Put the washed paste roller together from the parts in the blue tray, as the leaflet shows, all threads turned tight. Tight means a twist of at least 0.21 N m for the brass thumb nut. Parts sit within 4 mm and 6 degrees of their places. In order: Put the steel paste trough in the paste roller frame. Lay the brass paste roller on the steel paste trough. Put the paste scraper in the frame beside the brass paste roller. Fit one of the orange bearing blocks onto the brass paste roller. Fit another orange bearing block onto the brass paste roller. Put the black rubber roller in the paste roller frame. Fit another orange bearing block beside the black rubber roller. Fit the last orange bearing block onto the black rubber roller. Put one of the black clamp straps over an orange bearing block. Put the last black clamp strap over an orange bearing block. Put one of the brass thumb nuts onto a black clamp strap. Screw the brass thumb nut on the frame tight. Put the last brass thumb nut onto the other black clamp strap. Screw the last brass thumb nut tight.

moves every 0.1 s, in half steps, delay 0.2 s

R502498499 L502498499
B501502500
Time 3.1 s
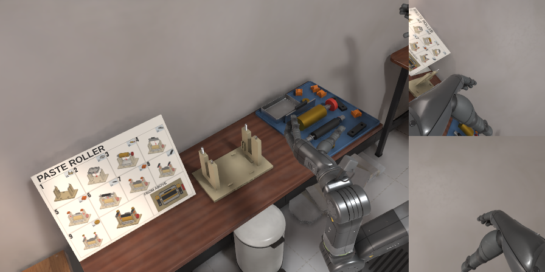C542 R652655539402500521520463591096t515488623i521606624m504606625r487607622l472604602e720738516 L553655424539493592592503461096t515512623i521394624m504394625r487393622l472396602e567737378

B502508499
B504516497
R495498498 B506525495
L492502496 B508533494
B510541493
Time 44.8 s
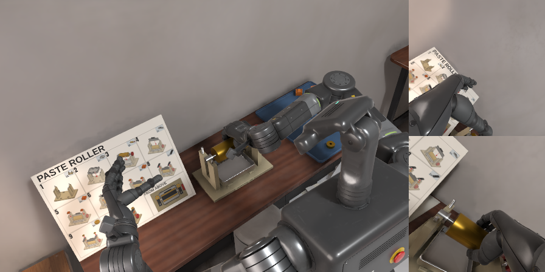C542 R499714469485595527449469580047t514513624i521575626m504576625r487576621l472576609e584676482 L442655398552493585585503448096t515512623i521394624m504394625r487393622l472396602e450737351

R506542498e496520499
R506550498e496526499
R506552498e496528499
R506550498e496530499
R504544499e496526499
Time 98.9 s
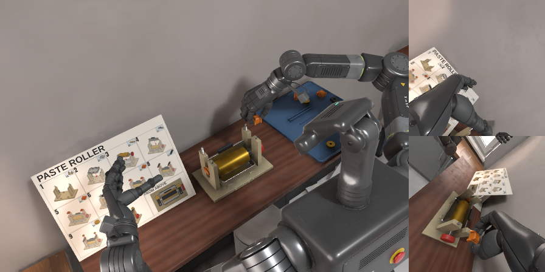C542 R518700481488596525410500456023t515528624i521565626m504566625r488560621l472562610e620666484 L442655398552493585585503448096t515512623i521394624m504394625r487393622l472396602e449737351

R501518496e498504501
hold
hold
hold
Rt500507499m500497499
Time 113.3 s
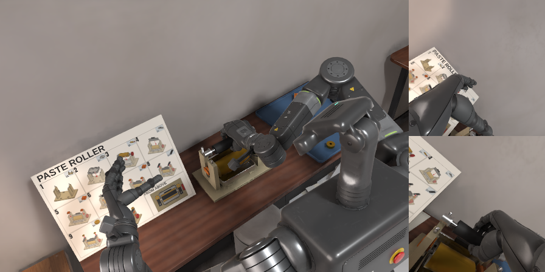C542 R497706467474584548456446571026t515523624i521564626m504565625r487566622l472562609e578660477 L442655398552493585585503448096t515512623i521394624m504394625r487393622l472396602e449737351

R502506499504502494500
R503508497
R503508497
R501504497
R499500496
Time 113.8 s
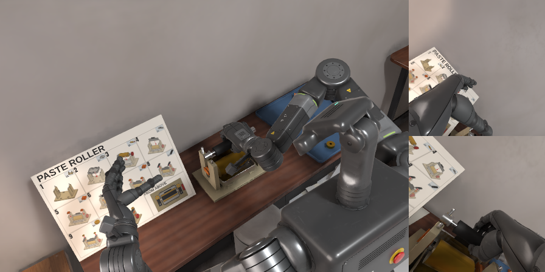C542 R497708467479583551454445570026t515523624i521564626m504565625r487566622l472562609e575661476 L442655398552493585585503448096t515512623i521394624m504394625r487393622l472396602e449737351

R499500496498500505500
R501502497496500508500
R504504499494500508500t501516497l501499500
R504504499494500508500e506504504
R504508499
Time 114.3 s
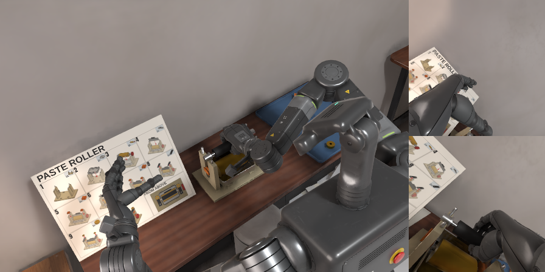C542 R496710466477583550455445571026t514523624i521564626m504565625r487566622l472562609e575663476 L442655398552493585585503448096t515512623i521394624m504394625r487393622l472396602e449737351

R504510501
R504508501
hold
hold
R504496499t502516496l499500500
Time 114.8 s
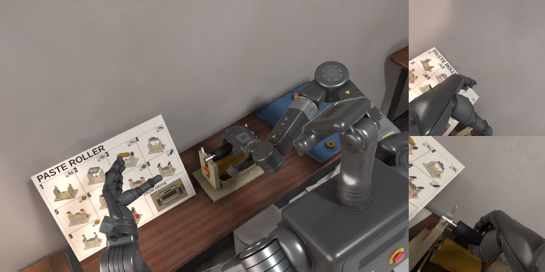C542 R496712467474584548457445572026t514523625i521564626m504565626r487566622l473561609e576664477 L442655398552493585585503448096t515512623i521394624m504394625r487393622l472396602e449737351

hold
R504500499
R504506499500502500500
R504518499500504500500
R502530499
R502534499
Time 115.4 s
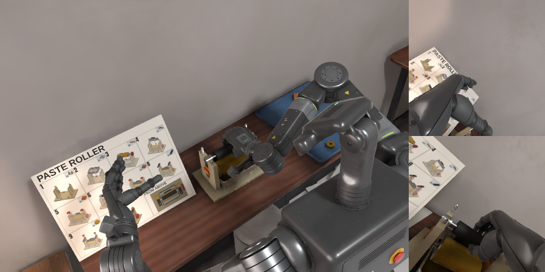C542 R496714467475584549458445572026t514523625i521564626m504565626r487566622l472562609e575665477 L442655398552493585585503448096t515512623i521394624m504394625r487393622l472396602e449737351

R504526499
R504512499
Re494496496
hold
hold
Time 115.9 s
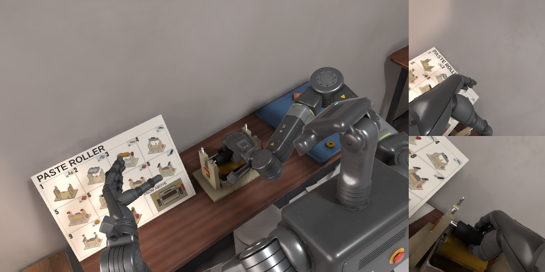C542 R496719466475584549458445572026t514524624i521564626m504566626r487567622l472562609e574668477 L442655398552493585585503448096t515512623i521394624m504394625r487393622l472396602e449737351

hold
R502502499t502508499i499496499m500498499r500498500
Rt500499500i500499500m500499500r500499500
Ri500501500m500501500r500501500l500501500
Rt500498500i500501500m500502500r500502500l500502500
Rt500498500i500502500m500502500r500503500l500503500
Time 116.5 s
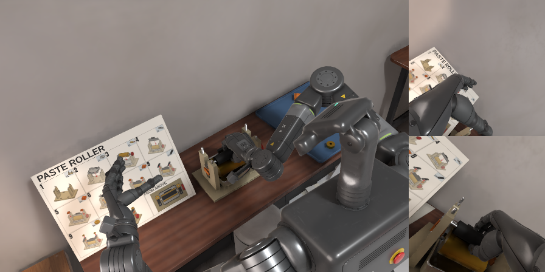C542 R496719466475584549458445572027t514523625i521565626m504566626r487567622l472562609e573667477 L442655398552493585585503448096t515512623i521394624m504394625r487393622l472396602e449737351

R503502501t500497500i500503500m500503500r500503500l500503500
Rt501493500i500510499m500507499r500507499l500510500
Rt501492500i500510499l500511500
Rt502493500i500509499l501510500
Rt501499500i500508500r500501500
